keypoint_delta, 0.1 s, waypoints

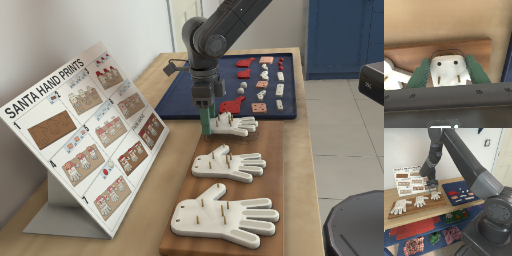R -3 442 875, 0 100 0, 21 0 98, 61. Base. Camera 497, -5 46 89, 99 10 0

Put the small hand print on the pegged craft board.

R501502499501500503499500494 B500500500
